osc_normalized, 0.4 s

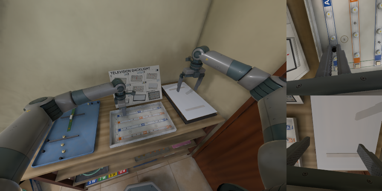R 661 -415 173, 0 0 -100, 0 -100 0, 128. L 617 68 24, 0 0 -100, -99 -11 0, 12. Base. Camera 141 -13 609, 75 -10 -66, -14 -99 0

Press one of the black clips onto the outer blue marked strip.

[-0.002, 0.000, 0.002, 0.000, 0.000, 0.000, -1.00, 0.004, 0.001, 0.001, 0.000, 0.000, 0.000, 0.66, 0.000, 0.000, 0.000]
